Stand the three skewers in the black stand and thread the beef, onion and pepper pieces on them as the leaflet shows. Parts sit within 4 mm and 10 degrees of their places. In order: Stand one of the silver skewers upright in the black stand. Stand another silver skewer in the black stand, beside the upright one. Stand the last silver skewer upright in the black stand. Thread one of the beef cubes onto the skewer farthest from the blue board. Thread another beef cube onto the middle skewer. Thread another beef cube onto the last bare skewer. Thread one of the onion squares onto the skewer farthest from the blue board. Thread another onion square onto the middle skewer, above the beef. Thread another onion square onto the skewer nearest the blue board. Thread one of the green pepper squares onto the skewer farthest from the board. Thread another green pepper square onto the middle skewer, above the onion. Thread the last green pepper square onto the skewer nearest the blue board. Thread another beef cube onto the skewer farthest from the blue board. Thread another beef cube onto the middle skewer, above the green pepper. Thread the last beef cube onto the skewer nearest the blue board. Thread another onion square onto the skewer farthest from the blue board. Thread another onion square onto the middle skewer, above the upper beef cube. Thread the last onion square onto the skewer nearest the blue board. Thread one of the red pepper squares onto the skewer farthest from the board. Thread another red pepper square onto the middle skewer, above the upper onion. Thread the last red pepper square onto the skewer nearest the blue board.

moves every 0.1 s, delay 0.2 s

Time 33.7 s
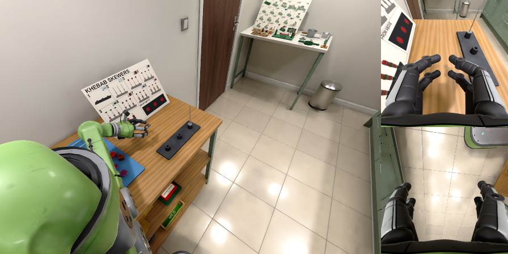C546 R635689251499600500413499549126t518426647i518574647m482574647r482426647e565643224 L435650392555561558574497433015t518515646i518485647m482484647r482515647e442630293 E529546

L442501484482498516500
L442502484482498515500e476479521
L442502484482498515500
L441502484483498515500
L442502484484498515500
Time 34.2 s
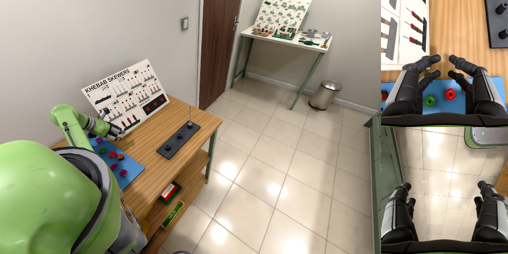C546 R635688251499600500413499549126t518426647i518574647m482574647r482426647e565643224 L404652383533587536578496437015t518515646i518485647m482484647r482515647e430618303 E529546

L443503484484498515500
L443504484485498514500
L443505484486498513500
L444506484487498512500
L446506485489499511500
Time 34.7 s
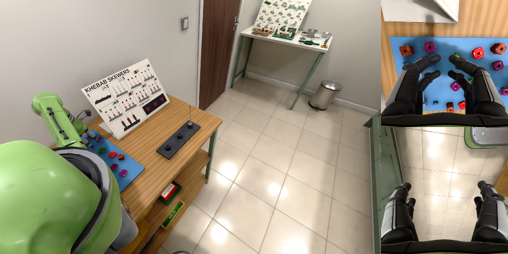C546 R635688251499600500413499549126t518426647i518574647m482574647r482426647e565643224 L373655375510599510580498441015t518515646i518485647m482484647r482515647e418608312 E529546

L454506486494500507500
L466506489498500504500
L481503493
hold
hold
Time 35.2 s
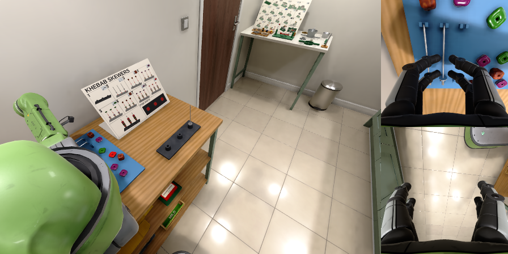C546 R635688251499600500413499549126t518426647i518574647m482574647r482426647e566643224 L353658369501600500581499442015t518515646i518485647m482484647r482515647e408601315 E529546

hold
hold
hold
hold
L501499498
hold
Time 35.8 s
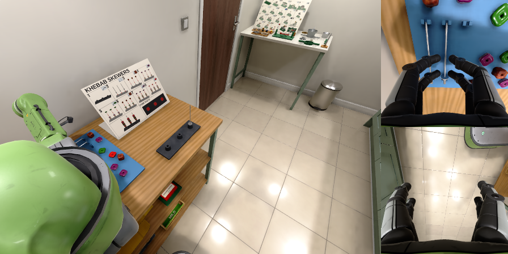C546 R635688251499600500413499549126t518426647i518574647m482574647r482426647e566643224 L352658369500600500581500442015t518515646i518485647m482484647r482515647e408601315 E529546

hold
hold
L501506498
L502513498
L502516498
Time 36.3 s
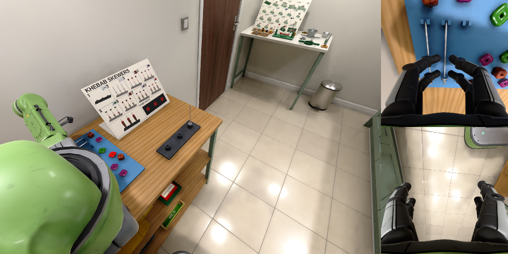C546 R635688251499600500413499549126t518426647i518574647m482574647r482426647e566643224 L353659369500600500581500442015t518515646i518485647m482484647r482515647e408602315 E529546

L501514499
L501509498
L500503499
L500500499
hold
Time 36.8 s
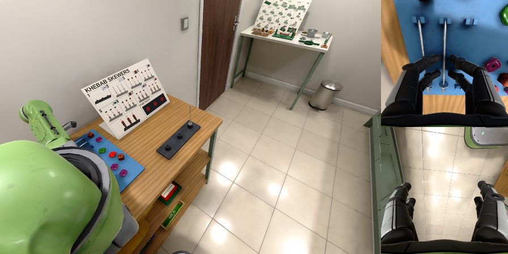C546 R635688251499600500413499549126t518426647i518574647m482574647r482426647e566643224 L353666368500600500581500442015t518515646i518485647m482484647r482515647e409604315 E529546

hold
Lt500495500i500506500m500505500r500495500
hold
Lt500495500i500506500m500505500r500495500
Lt500495500i500506500m500505500r500494500
Lt500495500i500506500m500505500r500495500
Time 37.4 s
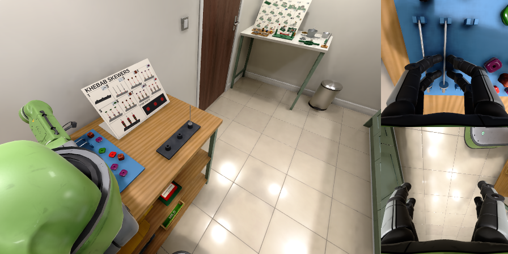C546 R635688251499600500413499549126t518426647i518574647m482574647r482426647e566643224 L353666368500600500581500442005t518511646i518490647m482489647r482511647e409604315 E529546

Lt500495500m500505500r500494500
Lt500498499i500504498m500503499r500497499
Lt500495497i500509495m500507496r500492496
hold
hold
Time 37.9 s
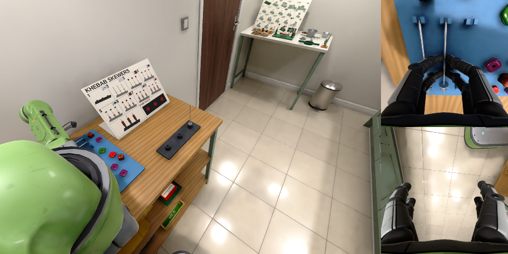C546 R635688251499600500413499549126t518426647i518574647m482574647r482426647e566643224 L353666368500600500581500442000t518508647i518492647m482491647r482508647e408604315 E529546

Lr500493497
hold
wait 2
L500498498
L500496498
L501494499
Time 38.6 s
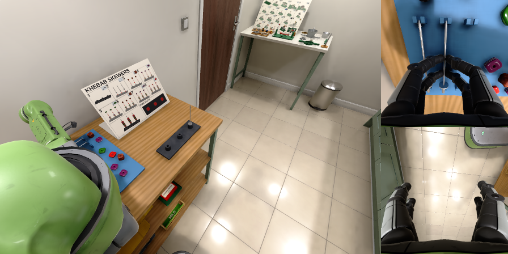C546 R635688251499600500413499549126t518426647i518574647m482574647r482426647e566643224 L353666368500600500581500442000t518508646i518492647m482492646r482508647e409604315 E529546

L501492499
L501493499
hold
hold
hold
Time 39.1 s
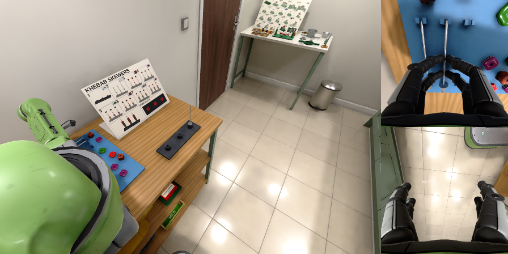C546 R635688251499600500413499549126t518426647i518574647m482574647r482426647e566643224 L353663368500600500581500442000t518508646i518492647m482492646r482508647e409603315 E529546

L500494498
L502489499e501500500
L511485500502500498500e504505498
L523484503505500495500
L539483506509501492500
L552483508513502489500
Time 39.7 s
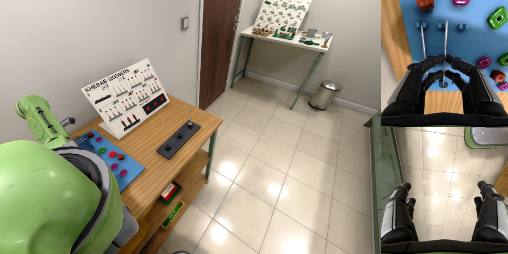C546 R635688251500600500413500549126t518426647i518574647m482574647r482426647e566643224 L358658369503600503581500442000t518508646i518492647m482492646r482508647e411605313 E529546

L559483509515502486500
L561484509516502484500
L561486509518503483500
L561488510519503482500
L561488510519503482500e523520478
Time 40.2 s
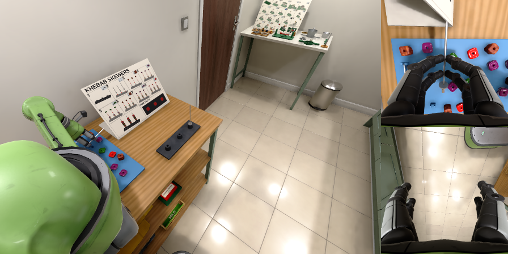C546 R635688251499600500413500549126t518426647i518574647m482574647r482426647e565643224 L387650375525592530579498438000t518508646i518492647m482492646r482508647e423613303 E529546

Re501500500 L562489510519503481500e524524479
L562490510520503481500i500507497m500506498
L563490510520503481500
L563491510520503482500
L562492511520503482500
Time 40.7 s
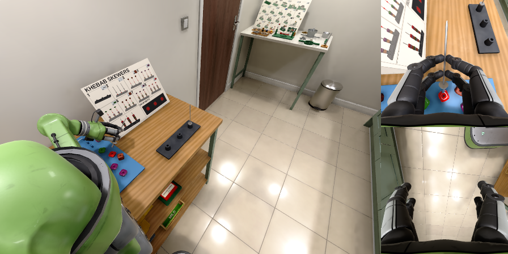C546 R635688251499600500413499549126t518426647i518574647m482574647r482426647e565642224 L420644381552565555575497434000t518508646i518492647m482491646r482507647e437625292 E529546

L562493511520503482500
L563494511520503483500
L563494511519503484500
L563495511517502484500
L562496511516502485500
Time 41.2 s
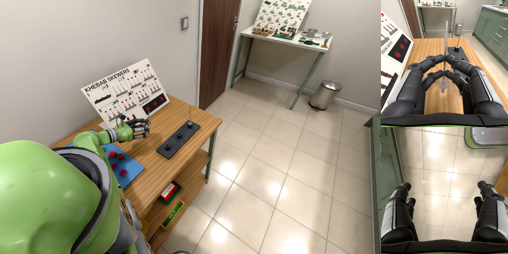C546 R635688251499600500413499549126t518426647i518574647m482574647r482426647e565642224 L453639388569526568571498429000t518508646i518492647m482491647r482507647e450635281 E529546

L560498510514502487500
L551498509509501492500
L538499506504500496500
L521499503
hold
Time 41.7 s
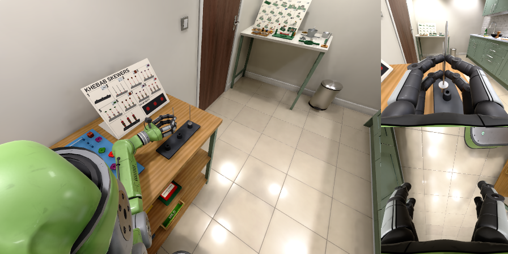C546 R635688251499600500413499549126t518426647i518574647m482574647r482426647e565642224 L481637393573501568569500427000t518508646i518492647m482491647r482507647e457640276 E529546

hold
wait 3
L500500500
hold
hold
hold
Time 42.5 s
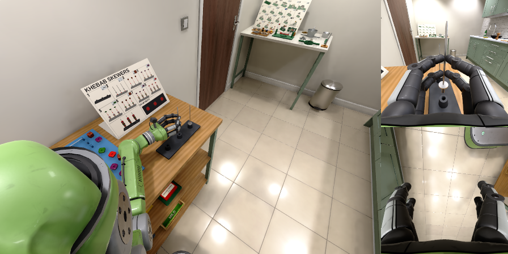C546 R635688251499600500413499549126t518426647i518574647m482574647r482426647e565642224 L483637394573500569569500427000t518508646i518492647m482491647r482507647e458640276 E529546

L499506499500500499500
L499513499499500498500
L500514499
L500510499
L500506499
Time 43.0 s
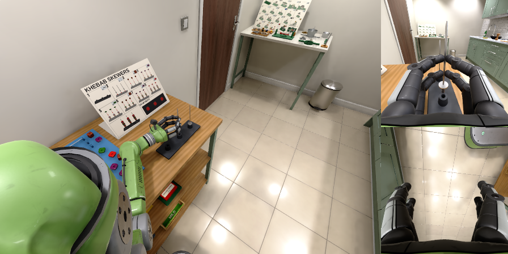C546 R635688251499600500413499549126t518426647i518574647m482574647r482426647e565642224 L483642394573500569569498427000t518508646i518492647m482491647r482507647e458641276 E529546

L499504499
L499504499
L499505499
L500508499499500500500
L500510499
